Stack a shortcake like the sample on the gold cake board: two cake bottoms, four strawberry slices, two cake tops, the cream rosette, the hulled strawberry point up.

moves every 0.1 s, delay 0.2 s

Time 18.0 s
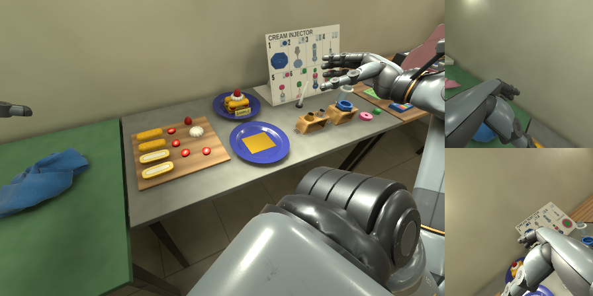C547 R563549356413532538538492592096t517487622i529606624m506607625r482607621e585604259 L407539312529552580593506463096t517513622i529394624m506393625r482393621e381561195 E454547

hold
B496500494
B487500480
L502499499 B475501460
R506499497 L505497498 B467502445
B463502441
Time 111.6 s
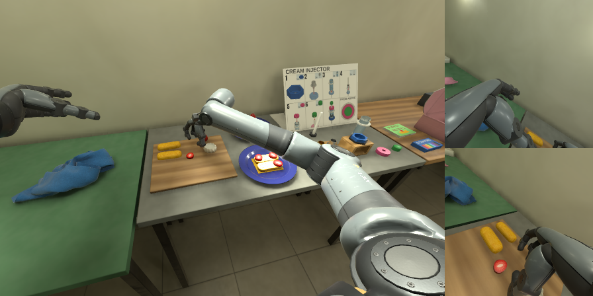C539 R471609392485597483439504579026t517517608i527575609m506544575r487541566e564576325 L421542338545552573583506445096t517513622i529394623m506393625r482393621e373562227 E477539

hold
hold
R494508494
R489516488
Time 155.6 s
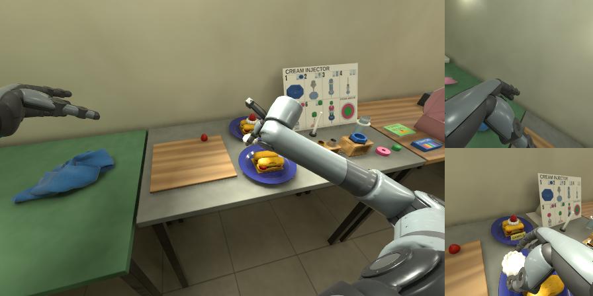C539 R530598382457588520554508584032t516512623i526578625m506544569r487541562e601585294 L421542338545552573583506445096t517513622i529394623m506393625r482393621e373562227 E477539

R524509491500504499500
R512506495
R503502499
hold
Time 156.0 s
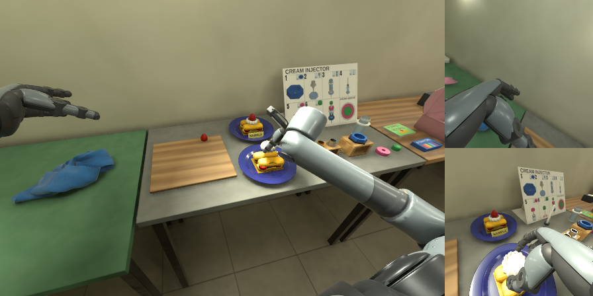C539 R544601376459588523561508579032t516512623i526578625m506544569r487541562e607587282 L421542338545552573583506445096t517513622i529394623m506393625r482393621e372562227 E477539

hold
R500512499e501500496
R500522499e501503493
R500521499e500505494
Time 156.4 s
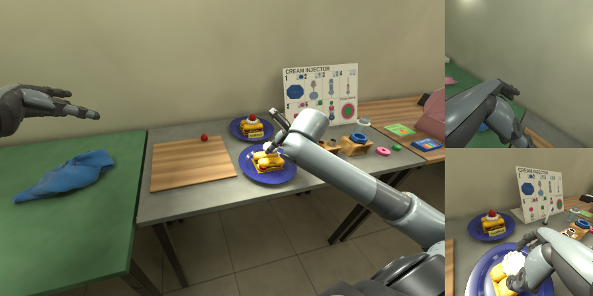C539 R545602376460589523562507578032t516512623i526578625m506544569r487541562e608587280 L421542338545552573583506445096t517513622i529394623m506393625r482393621e373562227 E477539

R500513500t501503500i500497500
R500507500t500501500i500499500
Rt500499500i500501500
Ri500501500
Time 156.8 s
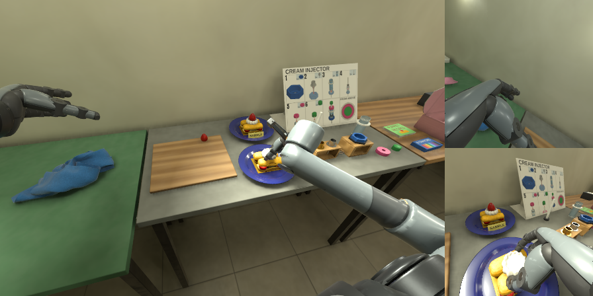C539 R545610376460589523562508578032t516512623i526578625m506544569r487541562e608589279 L421542338545552573583506445096t517513622i529394623m506393625r482393621e372562227 E477539

Rt500498500i500502500
Rt500497500i500502500
Rt500495500i500506500m500500501r500500501
Rt500497500m500500503r500499503
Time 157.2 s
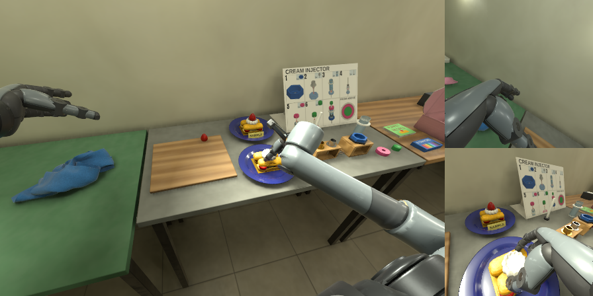C539 R545611376460589523562508578034t516511623i527579625m506544569r487541562e608589278 L421542338545552573583506445096t517513622i529394623m506393625r482393621e373562227 E477539

Rm500500504r500499504
Rm500500504
Rr500500502
hold
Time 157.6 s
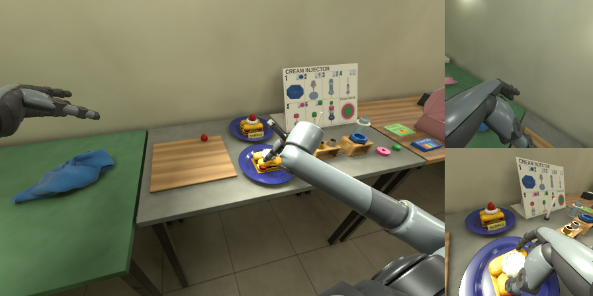C539 R545611376460589523562508578041t516507623i527585625m506544573r487540565e608589278 L421542338545552573583506445096t517513622i529394623m506393625r482393621e373562227 E477539

Rm500500501r500500501
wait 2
R499489500
R497479502t501502500i500497500
R485476509t500504500i499495500
R472478517500499500500t500504500i499495500
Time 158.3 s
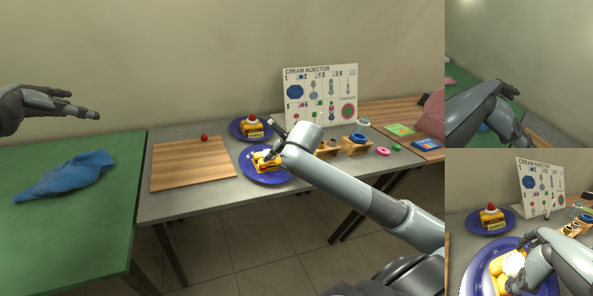C539 R545609376460589523562508578041t516507623i527585625m506544575r487540567e608589279 L421542338545552573583506445096t517513622i529394623m506393625r482393621e372562227 E477539

R464483522t500504500i499495500
R460490524500498501500t500504500
R459494525500498501500
R459497525t500503500i500499500e469498535
